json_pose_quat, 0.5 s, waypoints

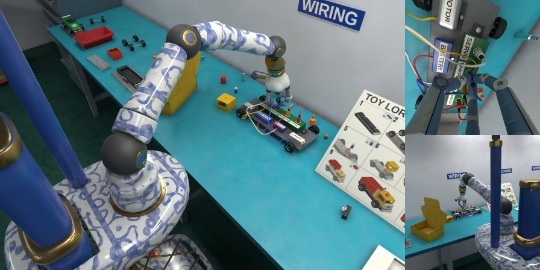R 695 30 86, 22 -4 -97, 96 -18 22, 6, tips 0 -11 146, 8 5 146, -10 7 146. Base. Camera -70 -530 790, 42 59 -69, 79 -61 -5
{"arm": {"position": [0.695, 0.030, 0.086], "rotation": [0.086, 0.764, 0.635, 0.073], "gripper": 0.006, "thumb": [0.000, -0.011, 0.146], "index": [0.008, 0.005, 0.146], "middle": [-0.010, 0.007, 0.146]}, "base": [0.000, 0.000, 0.000]}

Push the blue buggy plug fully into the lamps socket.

{"arm": {"position": [0.689, 0.030, 0.082], "rotation": [0.141, 0.754, 0.625, 0.144], "gripper": 0.026, "thumb": [0.000, 0.013, 0.129], "index": [-0.022, -0.013, 0.118], "middle": [0.021, -0.012, 0.119]}}
